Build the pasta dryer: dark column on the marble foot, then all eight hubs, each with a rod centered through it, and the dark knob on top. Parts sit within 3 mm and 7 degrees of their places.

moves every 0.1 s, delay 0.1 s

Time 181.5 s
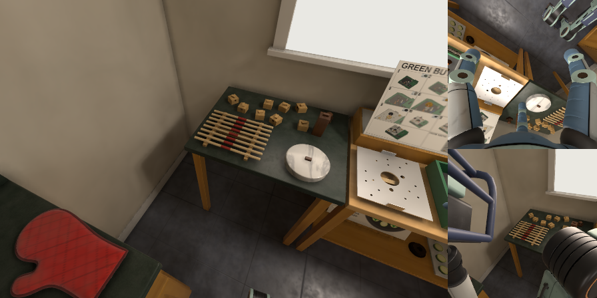C550 R639605278499600500406499533142t500418647i571541647m429541647e571509236 E520550

hold
B503501503
B509503509
B518506519
B527509528
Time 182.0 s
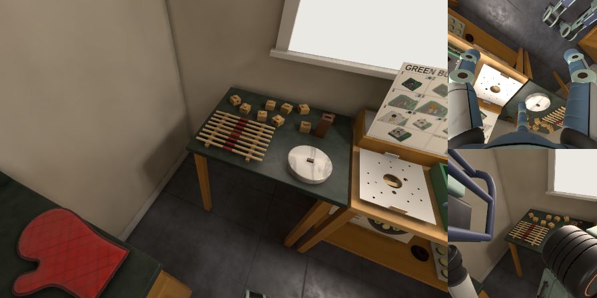C550 R639605278499600500406499533142t500418647i571541647m429541647e571509236 E520550

B536513537
B543516545
B549519552
B555521558
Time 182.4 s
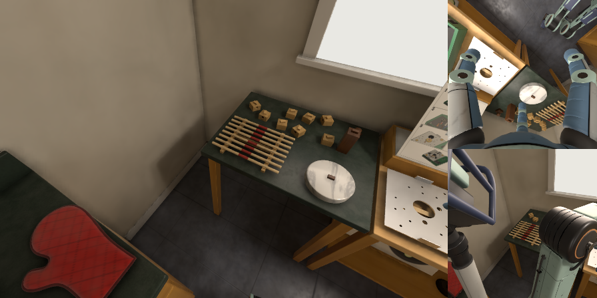C550 R639605278499600500406499533142t500418647i571541647m429541647e571509236 E520550

B558522561
B561523564
B563525567
B563525567
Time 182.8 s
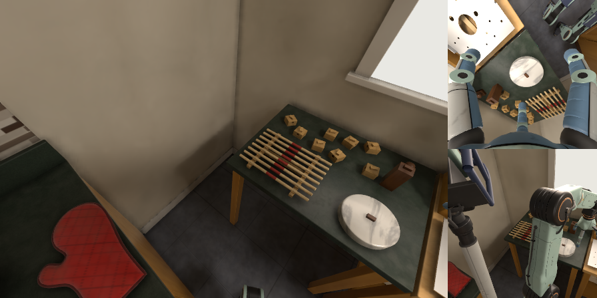C550 R639605278499600500406499533142t500418647i571541647m429541647e571509232 E520550

B562525566
B559523563
B557522561
B553520556
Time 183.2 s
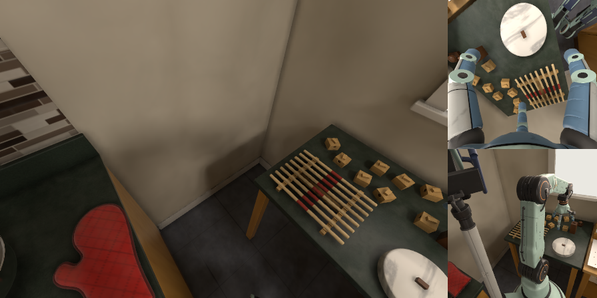C550 R639605278499600499406500533142t500418647i571541647m429541647e571509232 E520550

B547518549
B539514541
B532511534
B524508526
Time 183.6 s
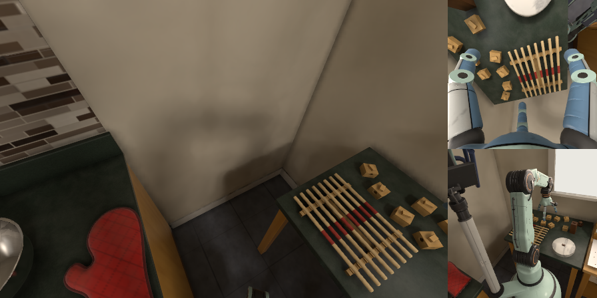C550 R639605278499600499406500533142t500418647i571541647m429541647e571509233 E520550

B515505516
B506502507
hold
hold
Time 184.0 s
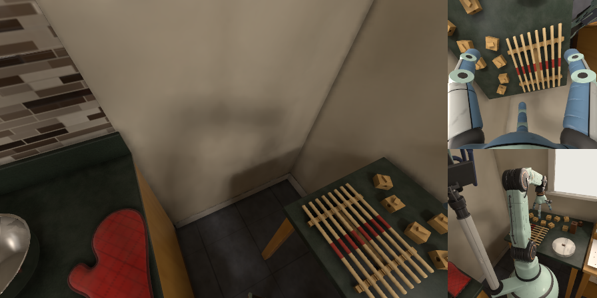C550 R639605278499600499406500533142t500418647i571541647m429541647e571509236 E520550

hold
hold
hold
hold
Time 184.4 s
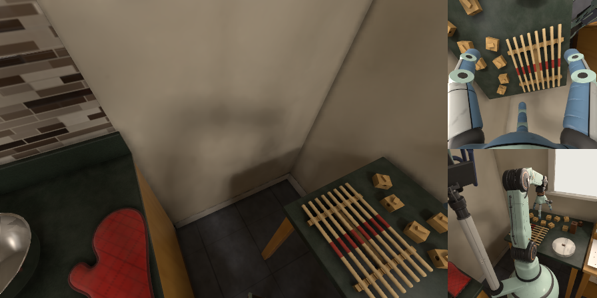C550 R639605278499600500406499533142t500418647i571541647m429541647e571509236 E520550

E499500
E487500
E462500
E429501
E397501
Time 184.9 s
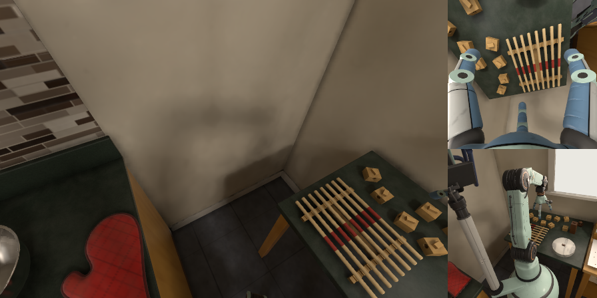C550 R632605295499600499402499520142t500418647i571541647m429541647e570509245 E512550

E372501
E356501
E350501
E357501
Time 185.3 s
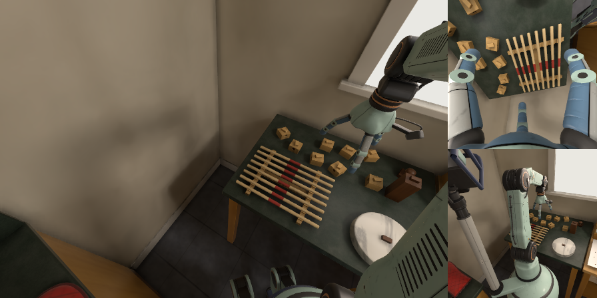C551 R585605349500600499405499470142t500418647i571541647m429541647e556509275 E483551

E374501
E401501
E435501
hold
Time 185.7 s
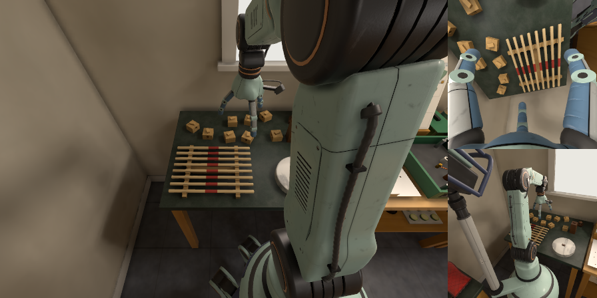C551 R516605374500600499433499426142t500418647i571541647m429541647e528509295 E452551

hold
hold
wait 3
R501500501t500501500i499500500m501500500
R506500504500502500500t500512500i490494500m510494500
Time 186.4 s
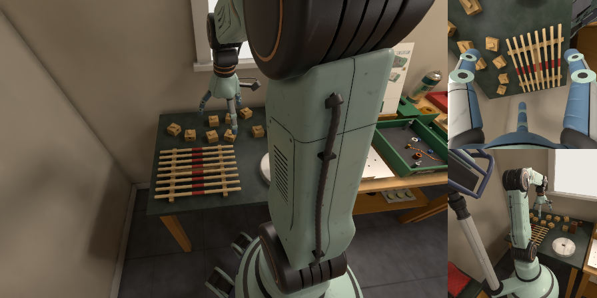C551 R505605374500600499439499421142t500418647i571541647m429541647e523509297 E448551

R512500508500505500500
R522500515500509500500t500510499i491495499m509495499
R531501521500513500500t500507499i491495499m509495499
R538504526500516500500t500506500i490495500m510494500
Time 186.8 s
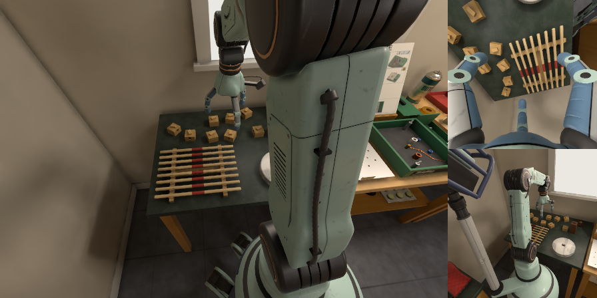C551 R512605379500600499431499428121t500431647i559534647m441534647e524510301 E448551

R540507527501517500500t500505500i490494500m510494500
R541510528501517499500t500506500i489494500m511494500
R541514527500516499500t500507500i490494500m510494500
R539518526500516500500t500508500i490494500m510494500
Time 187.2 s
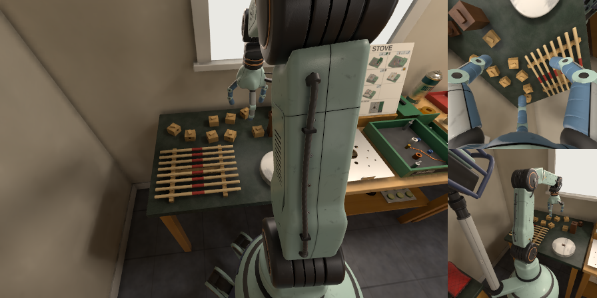C551 R527608390500600499417499445101t500438646i549528647m451528647e526513310 E448551

R538521526501516500500t500508500i490494500m510494500
R536524525501515499500t500509500i491495500m509495500
R535528523501514499500t500509500i496497500m504498500
R533531522501513499500t500511500i497498500m503498500
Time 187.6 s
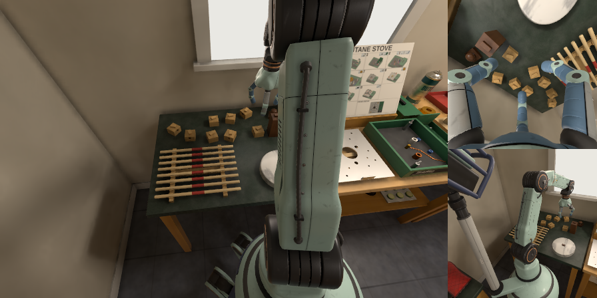C551 R544617401499600499406499466076t500448646i537521647m463521647e532520323 E448551

R532531521501513499500t500502500i496497499m504498499
R527528519501511499500t500512498i482490495m518489495
R522523515501509500500t500503500i499499500m501499500
R516517510501507500500t500514498i488493497m512493497
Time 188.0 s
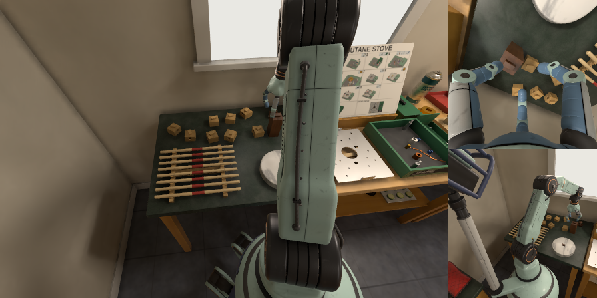C551 R557630410500600500401500484059t500457646i530517645m470517645e539528335 E448551

R510511507501504500500t500500501i509505502m491505502
R504505503500502499500
R501501501
hold
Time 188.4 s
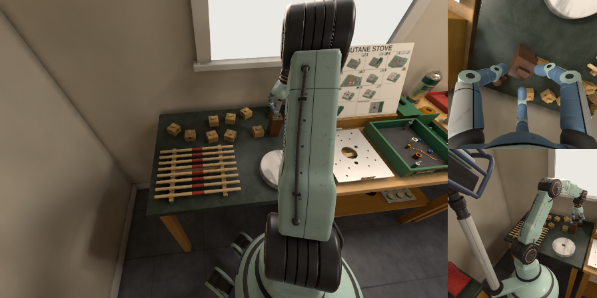C551 R562635414500600500400500492054t500463646i530517646m470517646e542533339 E448551

hold
hold
hold
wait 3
R500505499500500501500
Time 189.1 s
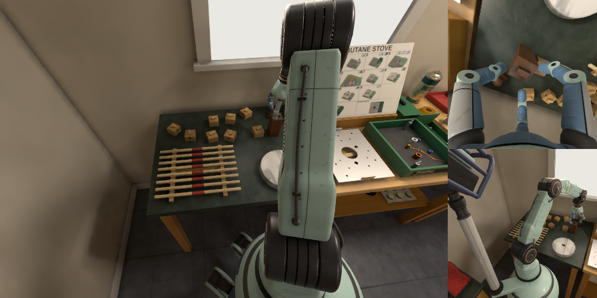C551 R562635414500600500400500492062t500461647i534519646m466519646e542533339 E448551

R500510498
R500515499
R499517499t500505500i496498500m504498500
R500515500
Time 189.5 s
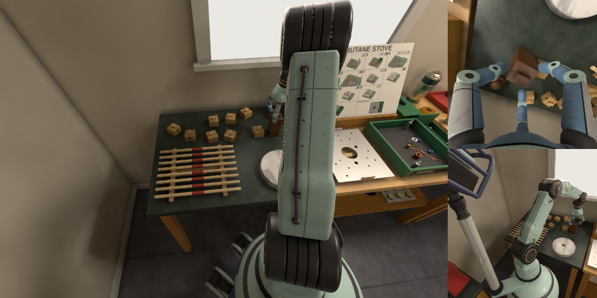C551 R562640413499600500400499492061t500462647i534519646m466519646e542534341 E448551

R500511500m504498500
R500506500i498499500
Rt500505499i493496499m506497499
Rt500508498i489494497m510494497
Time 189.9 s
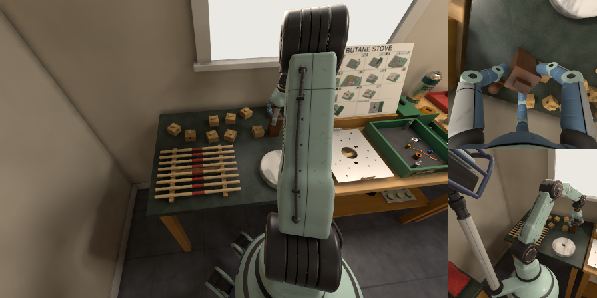C551 R562644413499600500400499492053t500466647i530517646m470517646e542536342 E448551

Rt500505498i493496498m507496498
Rt500506498i490495497m510495497
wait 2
R500492499m510496497
R500483497i490496497
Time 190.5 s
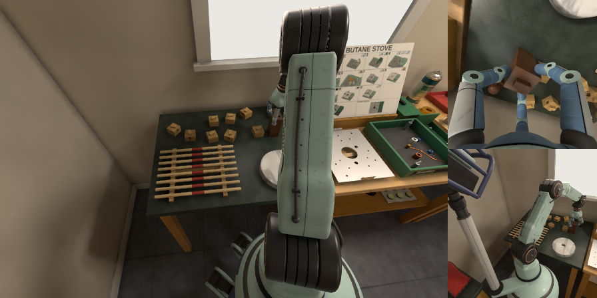C551 R562644413499600500400499492047t500470646i529515646m471515646e542536342 E448551

R499474491500498500500
R498469484500497500500
R497475476500495500500
R496486468500494500500i490497497
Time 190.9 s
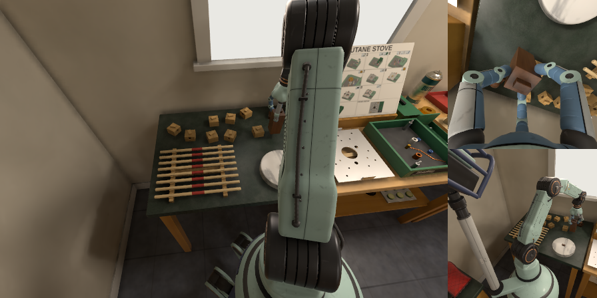C551 R562634409499600500401499489047t500470646i529515646m471515646e541529336 E448551

R495494459500492500500m511497497
R494497450499490500500
R493499447499490500500t500504499
R493499447499490500500i489497497
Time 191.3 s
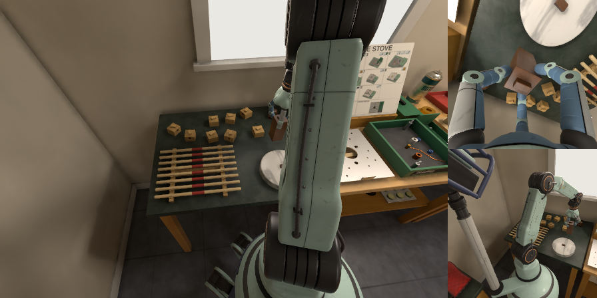C551 R560630392499600500403499478047t500470645i529516646m471516646e537519323 E448551

R493499453499490500500
R494500459499492500500
R496500471499495500500
R498499482499496500500
